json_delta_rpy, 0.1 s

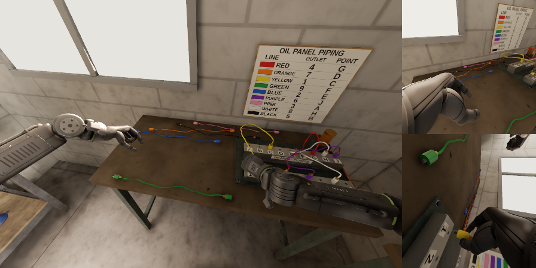R 493 -206 85, 67 -40 -63, 54 84 3, 4, tips 14 28 104, 13 53 105, 6 36 56, -9 35 50, -18 34 45. L 510 237 177, -21 -60 -77, -96 27 5, 17, tips 13 -19 104, 13 -60 105, 5 -36 62, -8 -34 56, -18 -33 50. Base. Head 0 42. Camera 137 1 571, 74 0 -67, 0 -100 0

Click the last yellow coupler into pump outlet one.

{"right": {"position": {"x": 0.8, "y": -1.2, "z": -2.9}, "rotation": {"roll": -1.0, "pitch": 1.0, "yaw": 0.0}, "grip": 0.00}, "left": {"grip": 0.20}}
